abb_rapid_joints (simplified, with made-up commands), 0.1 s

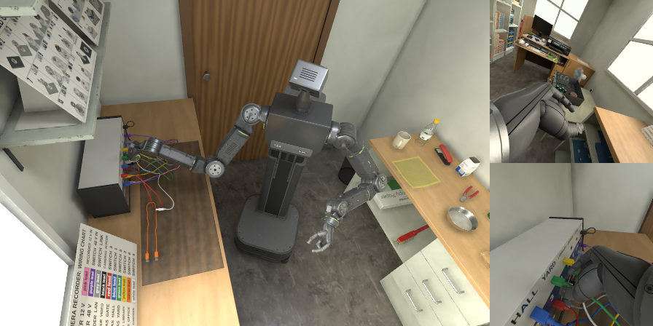R joints 37 18 66 88 -53 -68 85, 305 -756 213, 37 -58 -73, -86 -51 -3, 13, tips 12 22 104, 13 58 105, 5 36 62, -8 34 56, -18 33 50. L joints -1 47 -21 128 3 -43 125, 501 181 202, 56 -74 -37, -76 -64 11, 13, tips 13 -21 104, 13 -57 105, 5 -36 63, -8 -34 55, -18 -33 50. Torso joints 809. Base. Camera 1070 -37 1282, -64 -12 -76, -27 96 8
T_ROB_R: MoveAbsJ [37.1,18.4,66.0,87.6,-53.2,-68.2,85.3], v10, fine, tool0;
T_ROB_R: g_MoveTo 12.6;
T_ROB_R: Set_thumb [12.3,21.8,104.2];
T_ROB_R: Set_index [12.6,57.7,105.2];
T_ROB_R: Set_middle [5.2,36.3,62.3];
T_ROB_R: Set_ring [-8.0,34.0,55.5];
T_ROB_R: Set_little [-18.1,32.8,50.1];
T_ROB_L: MoveAbsJ [-1.2,47.3,-21.4,128.3,2.5,-43.1,125.4], v10, fine, tool0;
T_ROB_L: g_MoveTo 12.9;
T_ROB_L: Set_thumb [12.8,-21.2,104.2];
T_ROB_L: Set_index [12.7,-57.1,105.2];
T_ROB_L: Set_middle [5.4,-36.3,62.6];
T_ROB_L: Set_ring [-8.3,-33.9,55.3];
T_ROB_L: Set_little [-18.2,-33.1,50.1];
Set_torso [809.2];
Set_base [0.0,0.0,0.0];

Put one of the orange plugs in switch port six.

T_ROB_R: MoveAbsJ [38.8,14.6,67.3,94.9,-54.5,-69.5,80.4], v300, fine, tool0;
T_ROB_R: g_MoveTo 12.8;
T_ROB_R: Set_thumb [12.5,21.8,104.2];
T_ROB_R: Set_index [12.6,57.9,104.9];
T_ROB_R: Set_middle [5.1,36.5,62.5];
T_ROB_R: Set_ring [-8.0,34.0,55.6];
T_ROB_R: Set_little [-18.0,32.8,50.2];
T_ROB_L: MoveAbsJ [-1.2,47.4,-21.4,128.3,2.6,-43.2,125.4], v10, fine, tool0;
T_ROB_L: g_MoveTo 13.3;
T_ROB_L: Set_index [12.6,-56.9,105.2];
T_ROB_L: Set_middle [5.3,-37.1,61.9];
T_ROB_L: Set_little [-18.0,-33.3,49.2];
Set_base [0.0,-0.1,0.0];
